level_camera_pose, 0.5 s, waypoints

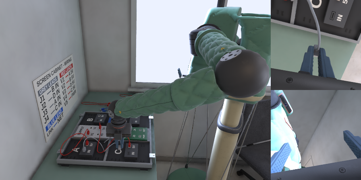R 400 486 1447, -40 -86 -32, -78 14 60, 110. L -70 629 741, 0 100 10, 100 0 -3, 11. Base. Camera 1664, 0 41 91, 100 -1 0
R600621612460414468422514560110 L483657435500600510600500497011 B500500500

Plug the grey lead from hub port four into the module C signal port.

R600621612460414469422514560110 L492663453503579561600500494000
